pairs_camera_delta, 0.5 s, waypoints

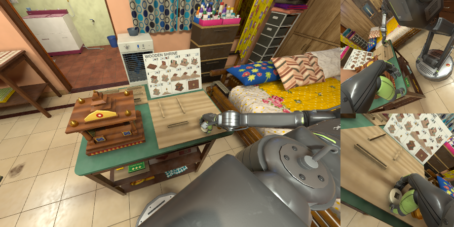R 201 85 686, 0 67 74, -27 -71 65, 44, tips 15 17 125, 24 75 125, 7 76 126, -10 41 66, -21 40 59. L -435 174 261, 0 68 73, -94 26 -24, 33, tips 15 -23 124, 24 -71 125, 6 -71 126, -10 -40 66, -21 -39 60. Base. Head -34 48. Camera 1350, 0 -67 -74

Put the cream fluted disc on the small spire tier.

R: position x=+0 y=+0 z=+0 grip=-19 thumb thumb_x=+4 thumb_y=+41 thumb_z=-14 index index_x=-2 index_y=-20 index_z=-5 middle middle_x=+0 middle_y=-21 middle_z=-7 ring ring_x=+0 ring_y=+0 ring_z=-6 little little_x=+1 little_y=+1 little_z=-4 | L: position x=+0 y=+0 z=+0 rotation rx=+0.0 ry=+0.0 rz=+0.0 grip=-1 thumb thumb_x=+1 thumb_y=-1 thumb_z=+0 index index_x=+0 index_y=+1 index_z=+0 middle middle_x=+0 middle_y=+0 middle_z=+0 ring ring_x=+0 ring_y=+0 ring_z=+0 little little_x=+0 little_y=+0 little_z=-1 | base forward=+0 left=+0 turn_left=+0.0 | head pan=+0.1 tilt=+0.0
